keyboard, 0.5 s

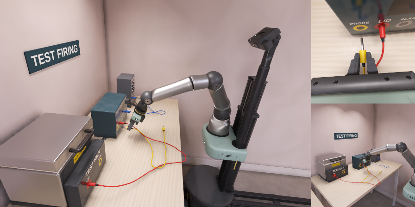R -121 590 874, -44 89 4, 9 0 100, 14. Base. Camera 658, 2 44 90, 100 -6 0

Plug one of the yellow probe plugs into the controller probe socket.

> a24 w1 x14
